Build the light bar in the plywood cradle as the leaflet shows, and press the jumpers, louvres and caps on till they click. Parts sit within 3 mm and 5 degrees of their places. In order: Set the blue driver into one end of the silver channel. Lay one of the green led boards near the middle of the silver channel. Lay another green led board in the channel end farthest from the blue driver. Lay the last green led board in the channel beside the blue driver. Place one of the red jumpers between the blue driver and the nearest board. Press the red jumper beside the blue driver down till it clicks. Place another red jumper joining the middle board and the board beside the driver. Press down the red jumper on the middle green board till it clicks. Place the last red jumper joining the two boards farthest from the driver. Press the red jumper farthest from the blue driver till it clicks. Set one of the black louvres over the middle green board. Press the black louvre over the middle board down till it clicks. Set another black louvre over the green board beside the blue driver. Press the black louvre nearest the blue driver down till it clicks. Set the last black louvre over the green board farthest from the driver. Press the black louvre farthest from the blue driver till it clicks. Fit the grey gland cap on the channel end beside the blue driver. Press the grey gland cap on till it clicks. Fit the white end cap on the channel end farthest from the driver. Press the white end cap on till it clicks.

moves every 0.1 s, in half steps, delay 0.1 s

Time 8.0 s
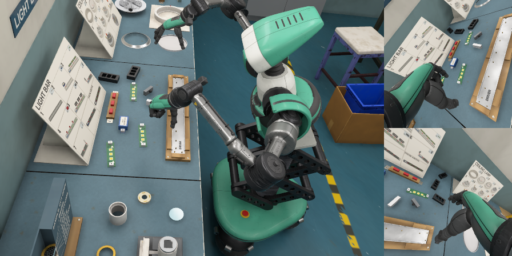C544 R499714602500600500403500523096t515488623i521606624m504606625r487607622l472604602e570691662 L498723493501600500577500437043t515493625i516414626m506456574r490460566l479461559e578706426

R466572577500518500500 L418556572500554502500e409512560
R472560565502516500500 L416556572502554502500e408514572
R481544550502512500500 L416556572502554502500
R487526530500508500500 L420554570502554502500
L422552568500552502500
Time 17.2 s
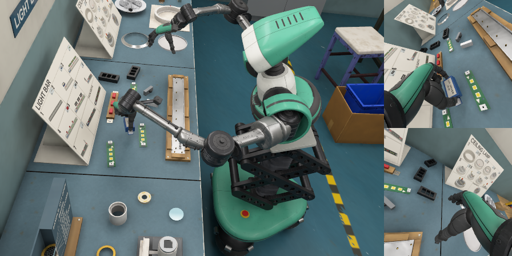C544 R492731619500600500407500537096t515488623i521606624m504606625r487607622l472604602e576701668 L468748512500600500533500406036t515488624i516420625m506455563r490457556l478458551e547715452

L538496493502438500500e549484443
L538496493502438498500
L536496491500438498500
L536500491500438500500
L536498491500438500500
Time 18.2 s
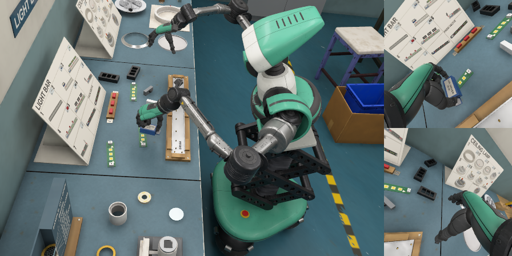C544 R492731619500600500407500537096t515488623i521606624m504606625r487607622l472604602e576700668 L487747507500600501599500489036t515488624i516420625m506455563r490457556l478458551e563709435

L536500491500438498500
L536498491500438498500
L536498493498438498500e475484523
L536498493498438498500
L536498493498438498500e475478527
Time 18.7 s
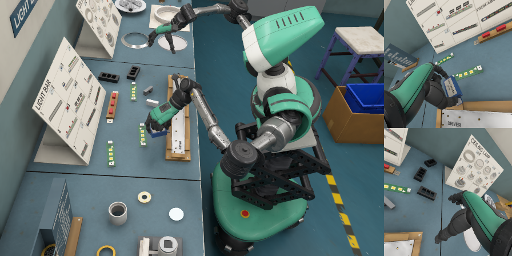C544 R491731619500600500407500537096t515488623i521606624m504606625r487607622l472604602e576700668 L497747504499600501590500543036t517488624i516420625m506455563r490457556l478458551e559707438

L538498493500438498500t501473495e479466530
L538500493500436498500e483450532
L536502491500436498500e489442530
Re500500500 L536500491498438498500e493440534
L536500491498438498500e497438534
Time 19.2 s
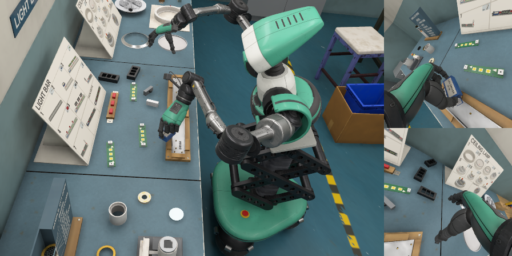C544 R492731619500600500407500537096t515488623i521606624m504606625r487607622l472604602e576701668 L506748502499600501553500585036t517488624i516420625m506455563r490457556l478458551e555697445

L538502493500438498500e499444534
L534506493500444498500e503452526
L530510493500454498500e505460522
L520514494500470498500e504472516
L512516496500486498500e500488512
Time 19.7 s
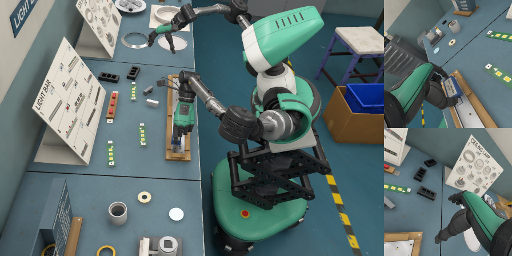C544 R491731619500600500407500537096t515488623i521606624m504606625r487607622l472604602e576701668 L515749499499600500504500600036t517488624i516420625m506455563r490457556l478458551e555684452

L506510500e500494506
Lt500473495
L500498500500500500500
hold
hold
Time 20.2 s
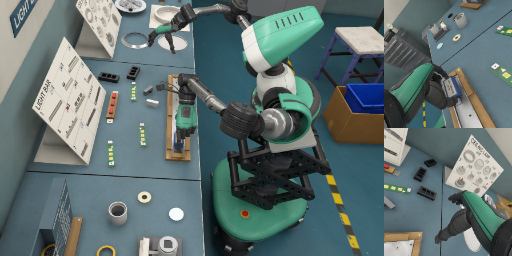C544 R491731619500600500407500537096t515488623i521606624m504606625r487607622l472604602e576701668 L517751499500600500498500600036t515488624i516420625m506455563r490457556l478458551e555682454

L500502502
L502504502e500494506
L502506502502502500500e504488506
L502508500e506486504
L500510500e502492506
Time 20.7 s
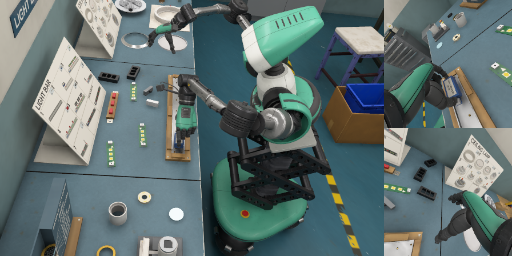C544 R491731619500600500407500537096t515488623i521606624m504606625r487607622l472604602e576701668 L517752499500600500498500600036t515488624i516420625m506455563r490457556l478458551e556681455

L500508500
L500510500
L500510500
L502510500
L500510500
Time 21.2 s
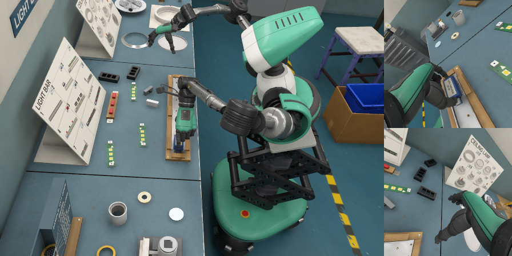C544 R491731619500600500407500537096t515488623i521606624m504606625r487607622l472604602e576701668 L517755499500600500499500600036t515488624i516420625m506455563r490457556l478458551e555680455

L500508500
L500498500
hold
L500500500
hold
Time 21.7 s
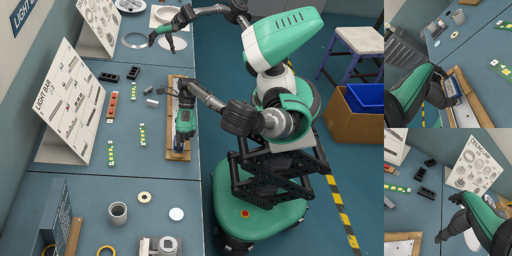C544 R492731619500600500407500537096t515488623i521606624m504606625r487607622l472604602e576701668 L517756499500600501499499600036t515488624i516420625m506455563r490457556l478458551e555681455

hold
hold
Lt502475496i501525495
L500502500t501489499i500511499
Lt500501500i501500500
L502500500t500501500i501499500
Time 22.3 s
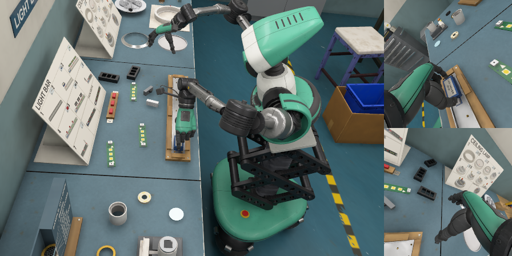C544 R492731619500600500407500537096t515488623i521606624m504606625r487607622l472604602e576701668 L517756499500600501499499600036t515489624i515419625m506455563r490457556l478458551e555681455

L502498500t500501500i501499500
L500496500t500502500i500498500
L500490500t500503500i500497500
L500480500t500506500i500493500m500501505r500500503l500501504
L500468500t500504500i500495500m500502507r500501504l500501503
L500460500i499497500m500502508r500502507l501502505
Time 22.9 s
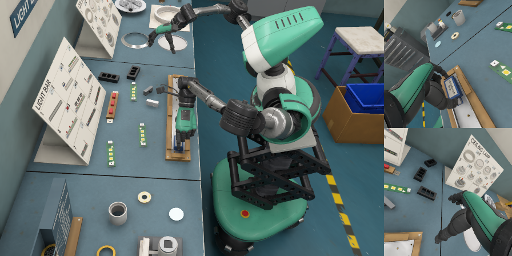C544 R492731619500600500407500537096t515488623i521606624m504606625r487607622l472604602e576701668 L517753499500600501499499600046t515495624i516412625m506456566r490458558l478459553e556679455

L502470500i499500500m500500506r500501504l500500503
Lr500499503l500499503
Lt500499500m500499502r500500502l500500502
Lr500500502
L500500500m500500501
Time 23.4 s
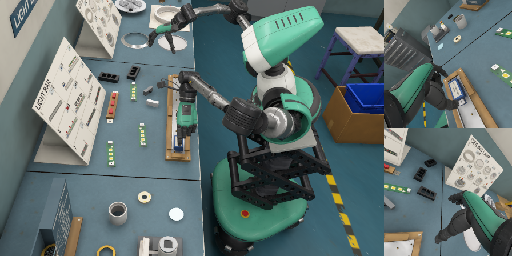C544 R492731619500600500407500537096t515488623i521606624m504606625r487607622l472604602e576701668 L517749499500600501499499600047t515496624i515411625m506456573r490458563l478459557e557678455

Lt500502500i500498500r500501501l501500501
Lt500507500i500492500r500501501l501500501
Lt500513500i500487500
Lt500514499i500487499r500500501l500501501
Lt500510498i500492498
hold
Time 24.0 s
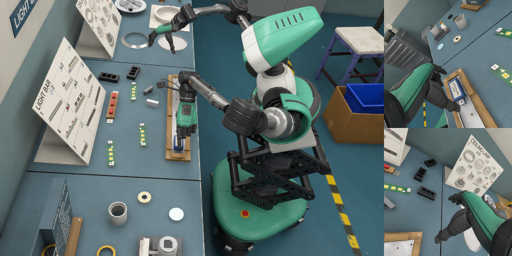C544 R492731619500600500407500537096t515488623i521606624m504606625r487607622l472604602e576701668 L517749499500600501499499600066t515508624i515398625m506456574r490460566l479460559e557678455

hold
hold
hold
L498498498500502500500t500498501i500499500
L482498490500512500500t500488502i500505501
L460500481500524500500t500484501i500511500
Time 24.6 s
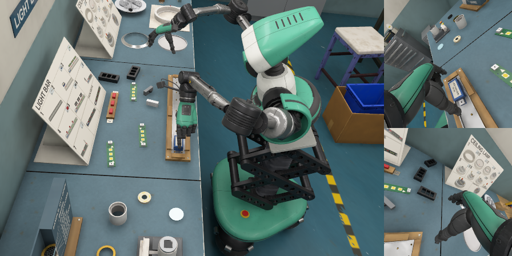C544 R492731619500600500407500537096t515488623i521606624m504606625r487607622l472604602e576701668 L517749499500600500499500600070t515512623i515399625m506456574r490460566l478461559e557678455

L433500468500540500500t500486499i500511499e508506484
L413500458500552500500t500490493i500509493e513508476
L401498452500560500500t500490487i500510486e515514470
L397498450500564502500t501490485i501511484e513530462
L393498447500564502500t501490489i502510489e511540460
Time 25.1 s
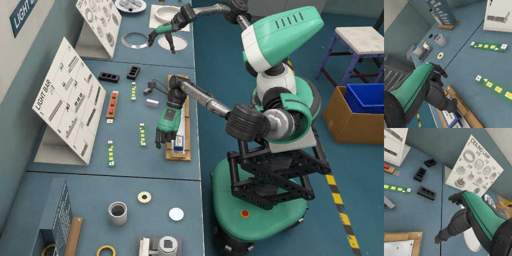C544 R492731619500600500407500537096t515488623i521606624m504606625r487607622l472604602e576701668 L499749491501600500536499593039t516491618i515416619m506456574r490460566l478461559e559681450

L393498447500564502500t501488494i501510495
L393498449502564502500i501509499
L395500450502564502500t500496499i500505500
L397510450500564504500i500503500e496528490
L405522452500564504500
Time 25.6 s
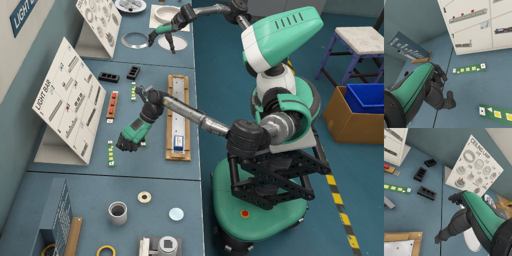C544 R492731619500600500407500537096t515488623i521606624m504606625r487607622l472604602e576701668 L471748478502600500581498558017t517476607i517431608m506456574r490460566l478461559e560690443

L433544466502556504500t500498500
L464558483502542504500t500500499i500502500
L488550494500524502500t501495498i501506498m500500498r500500498l501500499
L498530500t500499500i500501500m499500500r500501500l501500500
L500514502t501494499i501504498m500500499r500500499l501500499
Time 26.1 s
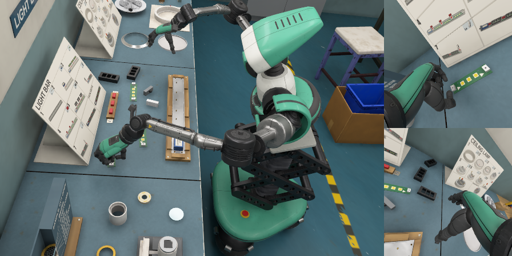C544 R491731619500600500407500537096t515488623i521606624m504606625r487607622l472604602e576701668 L456759470501600499598499520015t517475606i517434607m506456574r490460566l478461559e558699441

Lt500500501i499497501m500500501r500500501l500500501
hold
Li499497501
hold
hold
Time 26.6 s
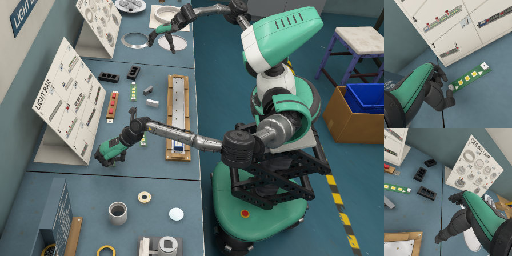C544 R492731619500600500407500537096t515488623i521606624m504606625r487607622l472604602e576701668 L456761471500600499598500519013t517473606i517433608m506457574r490460566l478461560e558699441

L502510498
L502522498502500502500t500497500i500503500
L502528498t501495500i501505500
L502524498e496502502
L500516500t500497500i500505500
L500506500i500505500
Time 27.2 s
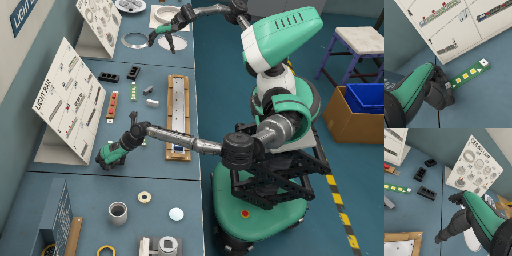C544 R491731619500600500407500537096t515488623i521606624m504606625r487607622l472604602e576701668 L456766470500600500598500519007t518469606i518437608m506457574r490460566l478461560e558701441

Lt499504500
Lt500502500i500500501
Lt501495497i501504498m500500499r500500498l500500499
L502502500t502488495i502509495m500500497r500500497l501500497
L502500500t502485493i503512493
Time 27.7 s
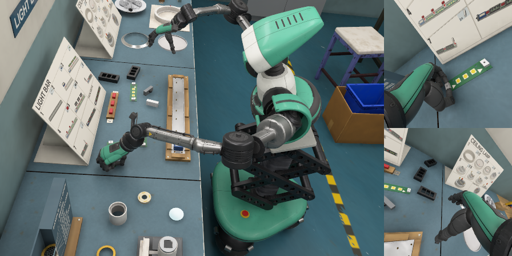C544 R492731619500600500407500537096t515488623i521606624m504606625r487607622l472604602e576701668 L456766470499600500598501519006t517470606i519441607m506457574r490460566l478461560e558701441

L500496500i502513493m500500497r500500497l501499497
L500490500t501485493i500515492m500500497r500500497l501499497
L500482500m500500497
L500472500m500500497r500500497l500500498
L500466500
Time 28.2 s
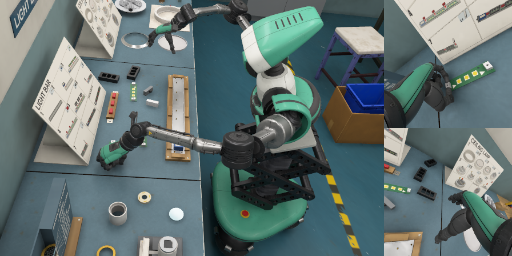C544 R491731619500600500407500537096t515488623i521606624m504606625r487607622l472604602e576701668 L456765470499600500598501519003t517467606i520441608m506456569r490460561l479460555e558700441

L502476500i502515490m500500497r500499497l500500498
hold
Lm500500497r500499498l500499498
hold
L500494500
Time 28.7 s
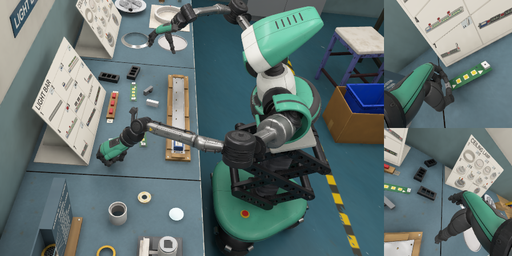C544 R491731619500600500407500537096t515488623i521606624m504606625r487607622l472604602e576701668 L456760470499600500598501519004t517467607i519441608m506456564r490459557l478459552e558699441

L502478502t502486492m500499499r500499499l500499499
L508462510
L529456537500502500500
L550462565500504500500r499499499e520474492
L566474584502506500500e520474492
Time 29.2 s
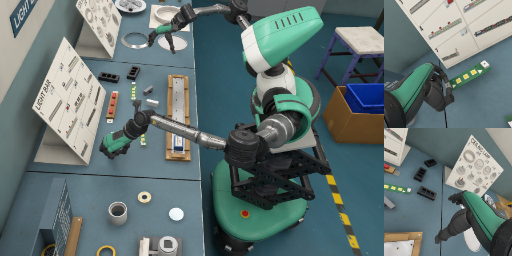C544 R491731619500600500407500537096t515488623i521606624m504606625r487607622l472604602e576701668 L462752477499600500598501518004t518467607i519441608m506455563r490458556l478458551e561695440

L574488590502506500500e518480492
L576496594502506500500e510488496
L576498594502506500500e506486500
L576500594502506500500e498486508
L576500596500506500500e492480516
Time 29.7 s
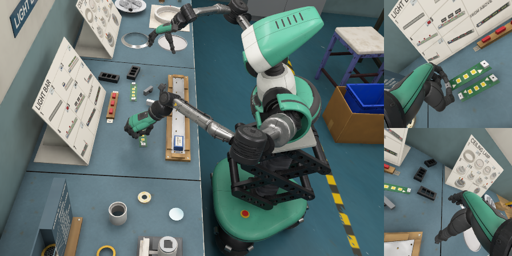C544 R492731619500600500407500537096t515488623i521606624m504606625r487607622l472604602e576701668 L479751499498600502599502513004t518467607i519441608m506455563r490458556l478458551e564692439

L576500596502508500500e485480524
L576498594502508502500e483478528
L576498594502506500500e479476532
L576500594502506500500e473478541
L574502594502508500500e469480551
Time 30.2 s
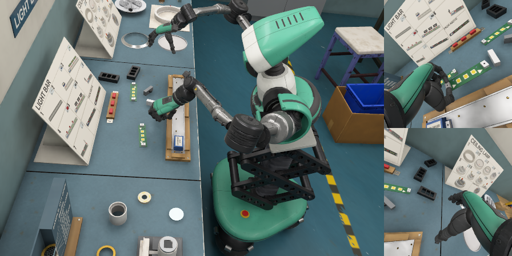C544 R492731619500600500407500537096t515488623i521606624m504606625r487607622l472604602e576701668 L499751524497600503600503507004t518467607i519441608m506455563r490458556l478458551e560686445

L572506590502508500500e469478557
L562514575502506500500
L547524557
L525528531
L508522510500502500500
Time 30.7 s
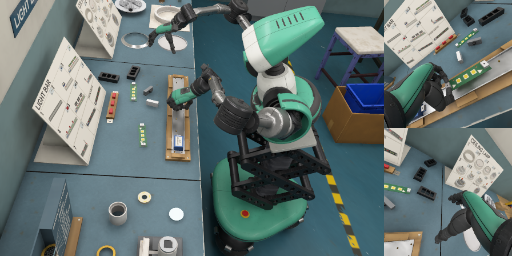C544 R492731619500600500407500537096t515488623i521606624m504606625r487607622l472604602e576701668 L515755543496600504600504502004t518467607i519441608m506455563r490458556l478458551e552682459

L500512500
hold
hold
hold
hold
L500500500498500498500t501486493i502516489r500499500
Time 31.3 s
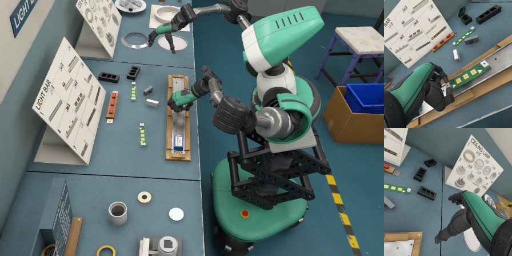C544 R492731619500600500407500537096t515488623i521606624m504606625r487607622l472604602e576701668 L515757544496600504600504502004t518467607i519441608m506455563r490458556l478458551e550683461

L502500502496500498500
L502504502
L500506500
L500508500
L500508500
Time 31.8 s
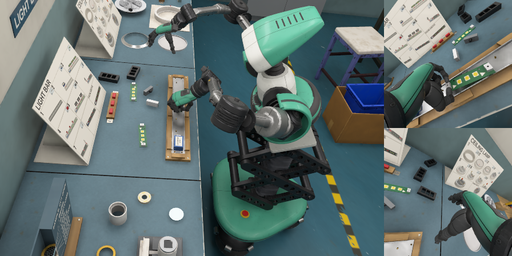C544 R492731619500600500407500537096t515488623i521606624m504606625r487607622l472604602e576701668 L515758544497600502600503502004t518467607i521441608m506455563r490457556l478458551e550683462

L502506500
L502504500
L500504500
L500506500
hold
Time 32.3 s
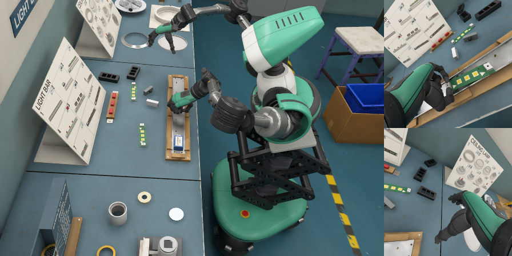C544 R492731619500600500407500537096t515488623i521606624m504606625r487607622l472604602e576701668 L515760544497600502600503502004t518467607i521441608m506455563r490457556l478458551e549684462

hold
hold
L500498500498496500500
L500496500498492502500
L500494500496492502500e500486516
L502494500496492502500t503486493i501516489
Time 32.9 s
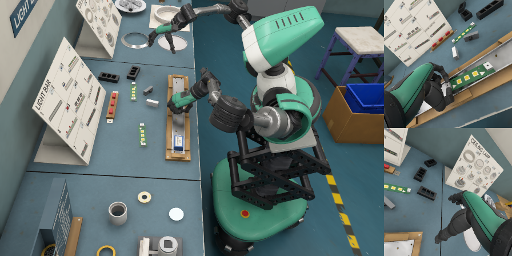C544 R492731619500600500407500537096t515488623i521606624m504606625r487607622l472604602e576701668 L515760544497600501600503504004t518467607i521441608m506455563r490457556l478458551e548684463

L502496500496490500500
L500496500496490500500
hold
L500500500
L500504498
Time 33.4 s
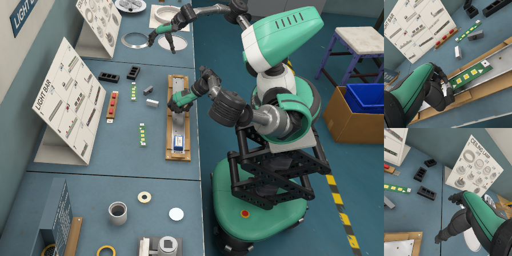C544 R492731619500600500407500537096t515488623i521606624m504606625r487607622l472604602e576701668 L515759544496600498599504511004t519468607i518441608m506455563r490457556l478458551e548682467

L500506498
L500506500
L500506500
hold
hold
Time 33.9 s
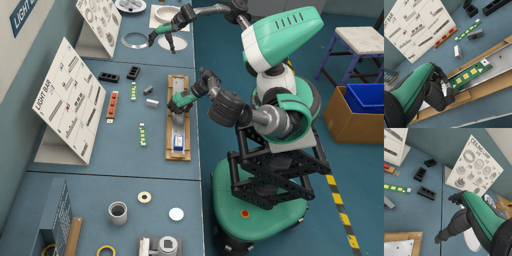C544 R492731619500600500407500537096t515488623i521606624m504606625r487607622l472604602e576701668 L515761544496600498599504511004t519468607i518441608m506455563r490457556l478458551e547683467

hold
L500500500498502500500
L500500500498504500500
L498500500498506498500t501485492i504515490
L498498500498506498500
L500498500498506498500
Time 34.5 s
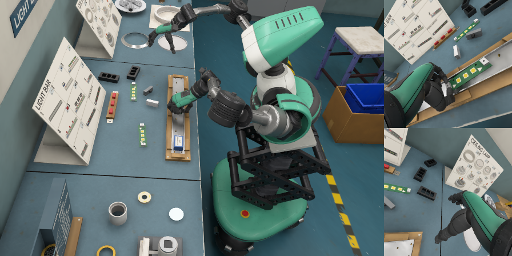C544 R492731619500600500407500537096t515488623i521606624m504606625r487607622l472604602e576701668 L515761544497600497600503508004t519468607i518442608m506455563r490457556l478458551e548683467

L500498500498506498500
L500500500498508498500
L500500500498506498500
L500500500496502500500
L502498502494496500500
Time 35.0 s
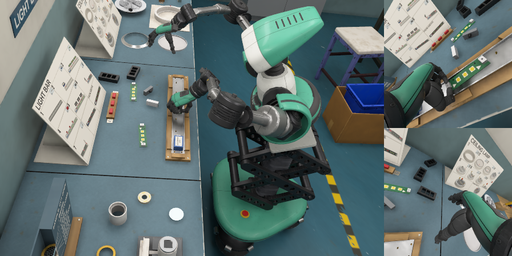C544 R492731619500600500407500537096t515488623i521606624m504606625r487607622l472604602e576701668 L515761543498600495600502502004t519468607i518442608m506455563r490457556l478458551e548683466

hold
hold
hold
L500496500498502500500t499485492
L500494500494504498500
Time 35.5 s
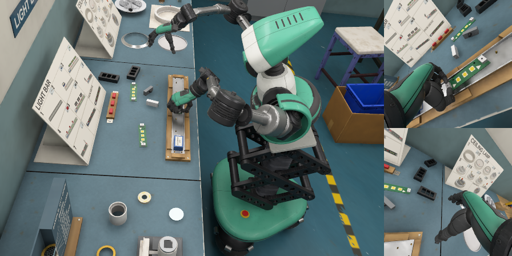C544 R492731619500600500407500537096t515488623i521606624m504606625r487607622l472604602e576701668 L515760544499600492600502503004t519468607i518442608m506455563r490457556l478458551e547682468

L500492500494506496500
L500492500494508496500
L500490500494506498500
L500492500494506498500
hold
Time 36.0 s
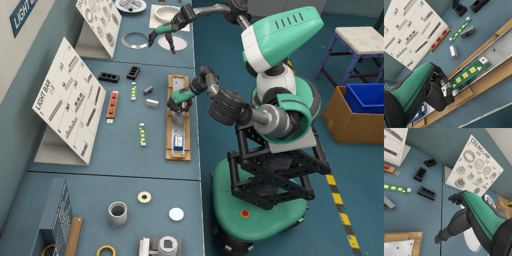C544 R491731619500600500407500537096t515488623i521606624m504606625r487607622l472604602e576701668 L515759543501599487600499498004t518468607i518441608m506455563r490457556l478458551e548682468

L500502500498502500500
L500504498
L500506498
L500506500
hold
